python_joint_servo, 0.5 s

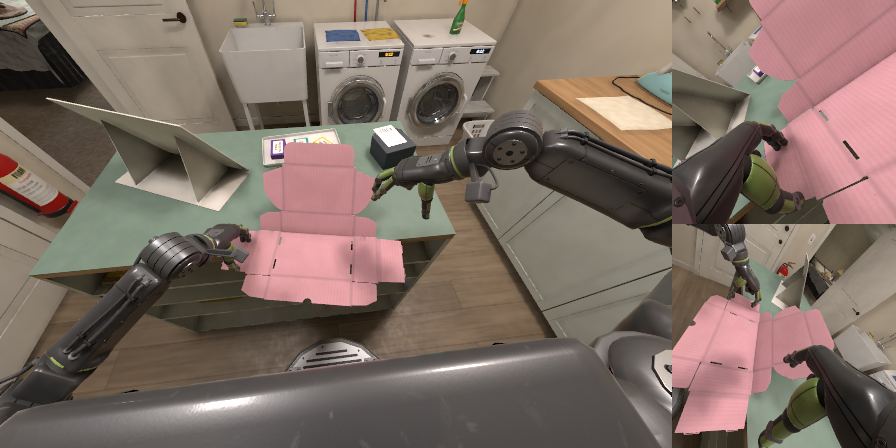R joints 68 70 -64 126 90 -58 -3, 397 -189 1018, 3 5 -100, 56 83 6, 96, tips 15 -12 123, 23 105 124, 7 106 125, -10 40 66, -22 39 59. L joints 9 47 -26 130 26 -76 39, 400 213 867, 2 -2 -100, -99 14 -2, 71, tips 15 -4 124, 24 -89 125, 7 -90 125, -10 -40 66, -21 -39 59. Torso joints 444. Base. Head -6 55. Camera 92 -11 1402, 57 -6 -82, -11 -99 0
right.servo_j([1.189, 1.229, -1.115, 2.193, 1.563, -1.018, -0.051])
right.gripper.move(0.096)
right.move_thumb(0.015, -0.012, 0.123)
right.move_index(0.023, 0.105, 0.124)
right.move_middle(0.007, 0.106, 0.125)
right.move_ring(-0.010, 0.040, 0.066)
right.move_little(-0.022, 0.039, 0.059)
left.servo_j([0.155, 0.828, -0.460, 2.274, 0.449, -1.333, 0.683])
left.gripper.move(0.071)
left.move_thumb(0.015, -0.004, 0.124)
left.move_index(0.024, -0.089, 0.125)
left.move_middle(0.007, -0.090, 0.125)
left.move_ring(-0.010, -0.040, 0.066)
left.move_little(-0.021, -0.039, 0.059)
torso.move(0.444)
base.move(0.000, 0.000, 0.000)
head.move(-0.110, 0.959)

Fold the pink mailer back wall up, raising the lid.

right.servo_j([1.138, 0.925, -1.257, 2.324, 0.914, -1.204, 0.771])
right.move_index(0.023, 0.106, 0.124)
right.move_middle(0.006, 0.106, 0.126)
right.move_little(-0.021, 0.039, 0.059)
left.servo_j([0.153, 0.823, -0.471, 2.243, 0.471, -1.349, 0.680])
left.gripper.move(0.056)
left.move_index(0.024, -0.090, 0.125)
left.move_middle(0.005, -0.080, 0.126)
left.move_ring(-0.010, -0.040, 0.065)
